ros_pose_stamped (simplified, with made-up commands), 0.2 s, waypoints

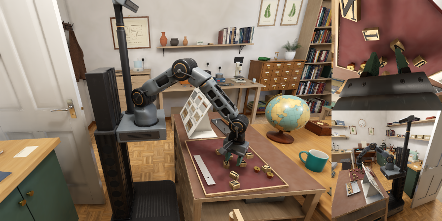R 484 -315 65, 0 0 -100, -70 71 -1, 41. Base. Camera 153 -907 574, 3 93 -38, 100 -5 -3
pose: {position: {x: 0.4842, y: -0.3155, z: 0.0654}, orientation: {x: -0.381, y: 0.925, z: -0.002, w: 0.002}}
gripper: {position: 0.0410}
base: {forward: 0.0000, left: 0.0000, turn_left: 0.000}

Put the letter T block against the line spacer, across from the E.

pose: {position: {x: 0.4738, y: -0.3527, z: 0.0654}, orientation: {x: -0.343, y: 0.939, z: -0.004, w: 0.001}}
